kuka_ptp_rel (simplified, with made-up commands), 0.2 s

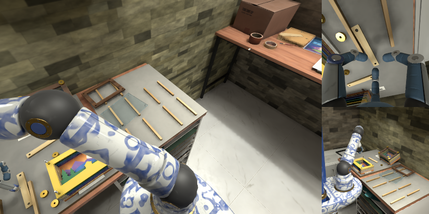R joints -31 45 31 74 -24 66 24, 432 428 78, 3 2 -100, 77 64 4, 38, tips 0 -28 133, 23 13 132, -23 13 132. Torso joints 543. Base. Camera 0 103 663, 50 -40 -77, -63 -78 0

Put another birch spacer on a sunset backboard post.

PTP_REL {A1 1.30, A2 0.42, A3 1.80, A4 0.18, A5 -1.49, A6 0.37, A7 -9.20}
GRIP(38.3)
